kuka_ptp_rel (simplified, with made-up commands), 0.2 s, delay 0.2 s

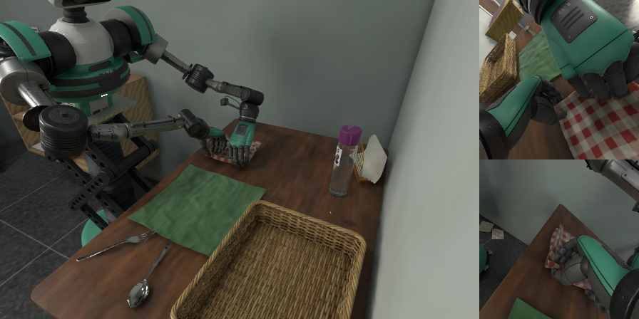R joints 77 21 -94 89 91 -38 -32, 429 119 26, 1 11 -99, -1 99 11, 17, tips 15 31 124, 21 63 125, 4 63 125, -13 63 122, -28 65 109. L joints 52 26 -42 74 72 -82 -63, 545 119 26, 1 11 -99, -1 99 11, 18, tips 15 -30 124, 21 -64 126, 4 -63 125, -13 -63 122, -27 -65 110. Torso joints 226. Base. Camera 944 -634 589, -39 74 -55, 89 46 -2

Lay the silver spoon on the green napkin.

R: PTP_REL {A1 2.17, A2 1.72, A3 0.03, A4 2.54, A5 -0.53, A6 -2.58, A7 2.31}
R: GRIP(16.4)
L: PTP_REL {A1 -0.02, A2 -0.82, A3 0.81, A4 0.34, A5 1.15, A6 0.19, A7 0.42}
L: GRIP(15.9)
